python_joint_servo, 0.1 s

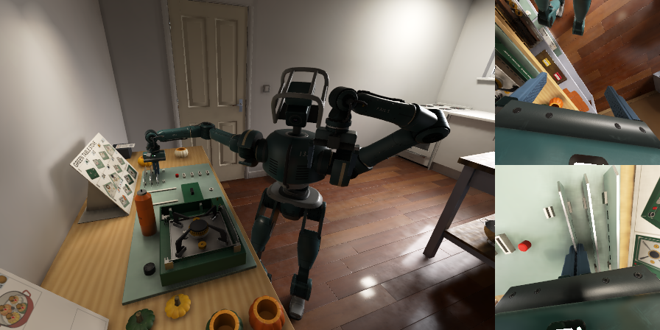R joints 80 112 -82 73 -86 89 -82, 180 -725 48, 0 0 -100, 70 -71 0, 2. L joints 155 42 -110 106 142 -102 62, 309 171 327, 0 0 -100, 0 100 0, 110. Torso joints 313. Base. Camera 991 194 618, -83 -37 -42, -42 91 2
right.servo_j([1.395, 1.949, -1.436, 1.280, -1.499, 1.560, -1.439])
right.gripper.move(0.002)
left.servo_j([2.702, 0.725, -1.921, 1.856, 2.474, -1.781, 1.079])
left.gripper.move(0.110)
torso.move(0.313)
base.move(0.000, 0.000, 0.000)

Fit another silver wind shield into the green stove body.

right.servo_j([1.385, 1.952, -1.379, 1.284, -1.508, 1.605, -1.431])
right.gripper.move(0.000)
